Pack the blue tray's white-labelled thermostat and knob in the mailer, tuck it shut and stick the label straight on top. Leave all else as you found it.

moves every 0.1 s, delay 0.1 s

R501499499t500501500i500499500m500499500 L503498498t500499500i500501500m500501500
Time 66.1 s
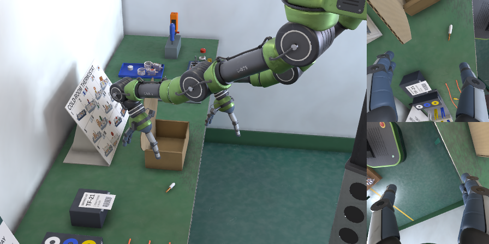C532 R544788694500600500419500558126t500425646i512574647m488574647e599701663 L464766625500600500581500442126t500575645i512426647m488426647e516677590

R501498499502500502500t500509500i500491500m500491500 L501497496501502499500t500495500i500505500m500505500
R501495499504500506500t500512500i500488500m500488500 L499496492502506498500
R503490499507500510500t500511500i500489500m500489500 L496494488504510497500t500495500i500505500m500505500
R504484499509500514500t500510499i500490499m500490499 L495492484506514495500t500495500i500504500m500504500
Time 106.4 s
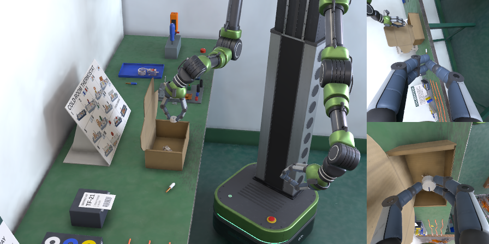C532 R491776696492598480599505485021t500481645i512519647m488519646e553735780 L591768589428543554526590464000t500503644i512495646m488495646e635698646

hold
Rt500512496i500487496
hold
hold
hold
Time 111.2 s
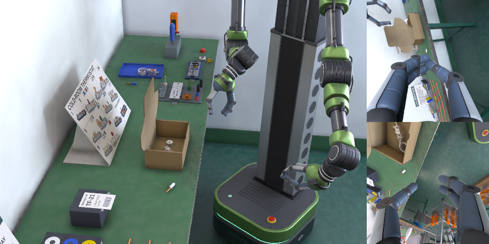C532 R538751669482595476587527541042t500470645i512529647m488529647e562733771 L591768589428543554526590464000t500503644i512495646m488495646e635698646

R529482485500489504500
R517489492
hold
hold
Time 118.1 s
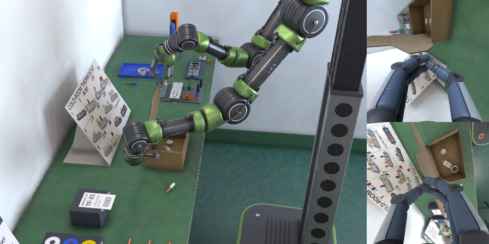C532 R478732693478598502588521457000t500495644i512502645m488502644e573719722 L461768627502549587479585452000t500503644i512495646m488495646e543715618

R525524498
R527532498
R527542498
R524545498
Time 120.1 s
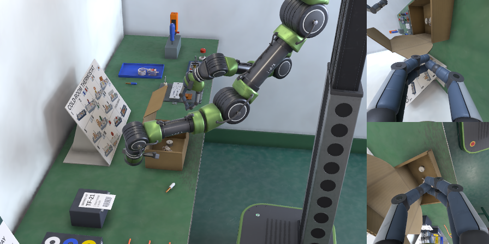C532 R506762694479598502588520457000t500497644i512502646m488503645e601734735 L460768627502549587479585452000t500503644i512495646m488495646e543715618

Rt500499500i500501500
hold
L503498502
Ri500499500 L503497502
hold
Rt500501500
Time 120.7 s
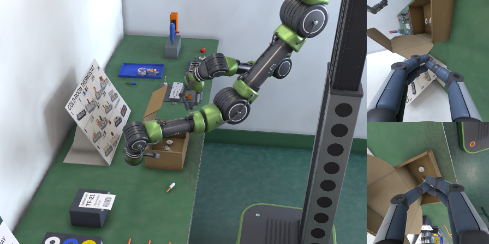C532 R506761695479598503588520457000t500496644i512504646m488504645e601734735 L461768627502549587479585452000t500503644i512495646m488495646e544715619

hold
hold
R500500506497502499500i500499499
R498501512494505497500
R496502521490508495500
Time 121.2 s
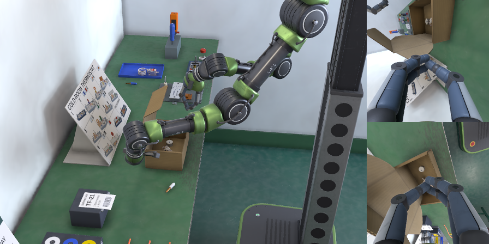C532 R506761695479598502588519457000t500496644i512504646m488504645e601734735 L461768627502549587479585452000t500503644i512495646m488495646e544715619

R494503526487510494500
R493503530484512493500
R492503532483514493500
R491503533482514492500 L502499501
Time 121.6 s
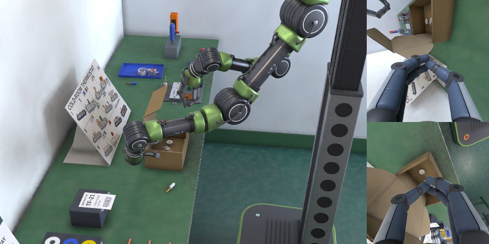C532 R504763702486599491584507446000t500496644i512504646m488504645e600734738 L461768627502549587479585452000t500503644i512495646m488495646e544715619

R490503532482514492500
R489503532482514492500
R487503531482514492500
R486504531482515492500
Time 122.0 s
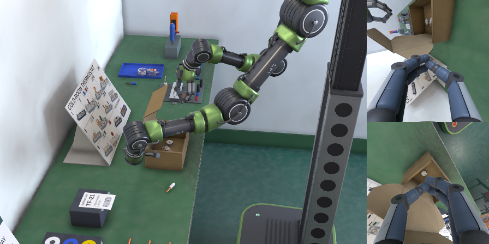C532 R501764712492596472574487434000t500496644i512504646m488504645e597733741 L461768627502549587479585452000t500503644i512495646m488495646e544715619

R486504531482514492500
R485503530482514492500m500499500
R484503530483514492500
R483503528483515492500
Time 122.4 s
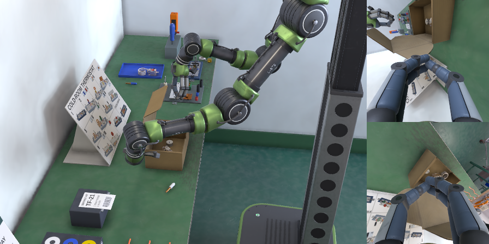C532 R496765721495589454560466428000t500496644i512504646m488504645e593732745 L461768627502549587479585452000t500503644i512495646m488495646e544715619

R482504528483515492500
R481504527482514492500
R480503527482514492500
R479503526482514493500
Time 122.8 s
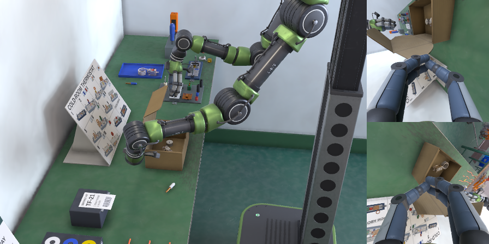C532 R489766730494578438544446428000t500496644i512504646m488504646e586730750 L461768627502549587479585452000t500503644i512495646m488495646e544715619

R479503526482515493500
R480504526482514492500
R480503525483514492500
R480503519483514492500
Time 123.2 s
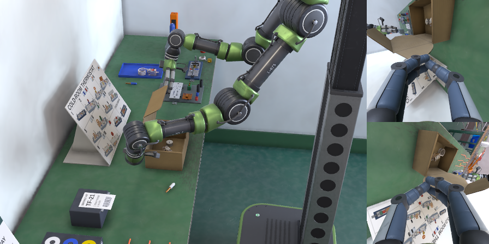C532 R482768738489564424527429435000t500496644i512504646m488504646e578726756 L461768627502549587479585452000t500503644i512495646m488495646e544715619

R481502511485513493500 L501499501
R485502496489509495500 L500500506
R489501483493506497500 L500501511500499500500
R493500476 L501501516
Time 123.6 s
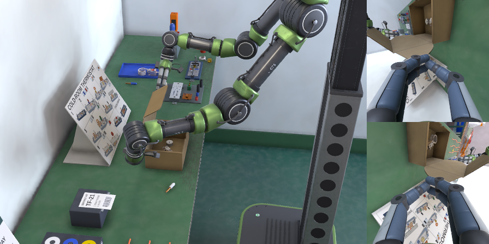C532 R475768742483551416511416446000t500496644i512504646m488504646e572722760 L461768628502549587479585452000t500503644i512495646m488495646e544715619

R497500477 L503500518
R500499481 L504499518
R502499485 L506499515
R506499489 L508499511
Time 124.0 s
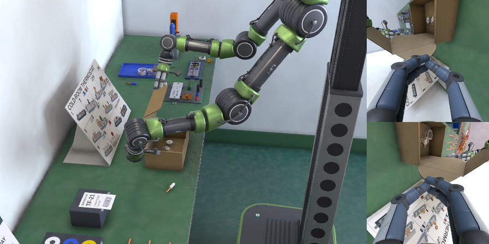C532 R473768734481549415509415449000t500496644i512504646m488504646e571722758 L461768633501549587479585452000t500503644i512495646m488495646e546717622

R509499492 L511499507
R513499493 L514499505
R515499492t500503499i500497499m500497499 L516499505t500495499i500503499m500503499
R517499490t500505498i500496499 L518499507t500496498
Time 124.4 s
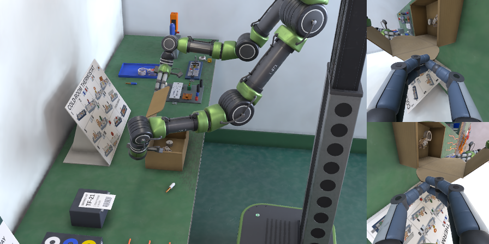C532 R475768732481550415509415448000t500495644i512504646m488504646e573724756 L464768635501550587479585452000t500504645i512495646m488495646e549720623

R517499488t500504499i500497499 L520499509t500494498
R517499486 L521499511
R518499485 L521499511
R520499482 L524499514
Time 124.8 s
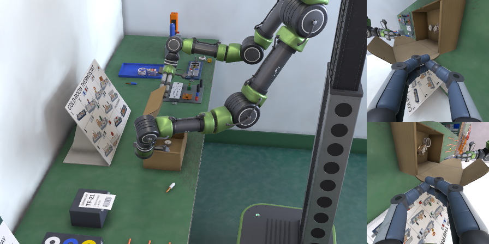C532 R480768729481550415509415448000t500496644i512503646m488503646e578727755 L469768637501550587479585451000t500503645i512496646m488496646e555724625

R521499478i500498499m500498499 L526499517
R520499474 L526499522
R518499471t500501499i500499500m500501500 L524499525
R514499468 L521499529t500499499i500502499m500501499
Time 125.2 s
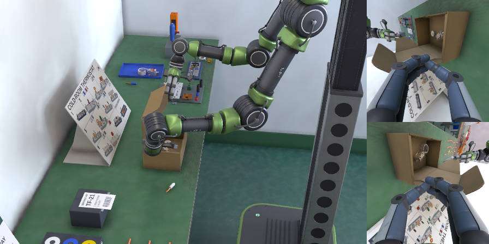C532 R486768722481550415509415448000t500496645i512503646m488503646e585730752 L477768642501550587479585452000t500502645i512495646m488496646e563728628

R510499469t500503499i500498499m500499500 L517499529t500498499m500502499
R506499477t500504498i500497498m500498499 L512499522t500497498i500503498
Rt500506498i500495498m500497499 Lt500494497i500505498m500504498
Rt500506498i500495498m500497499 Lt500493497i500506498m500505498
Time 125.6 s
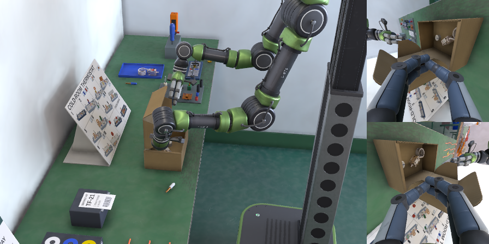C532 R490768712481549415509415448000t500496644i512503646m488503645e589731749 L483768650501550587479585452000t500503644i512495646m488496646e569731633

Rt500507497i500494498m500496499 Lt500493497i500506498m500506498
Ri500494497m500496498 Lt500495498i500504498m500504499
Rt500504498i500496498m500498499 Lt500501500i500500499m500500501
Rt500499500i500500499m500501501 Li500499500m500499500
Rt500500499m500501501
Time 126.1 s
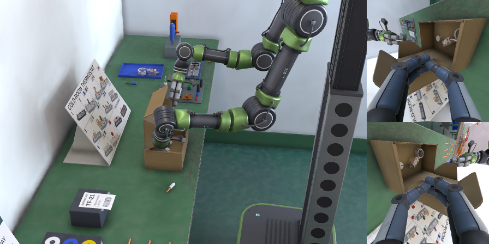C532 R490768711481549415509415449000t500496644i512503646m488503645e589731749 L483768651501549587479585452000t500503645i512495646m488496646e570731633

Li500501500
Ri500499500m500501500 L500500501
Rt500501500
hold
L501499500
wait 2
R502501518499504494500t500498500i500502500m500504501 L497499485500499500500
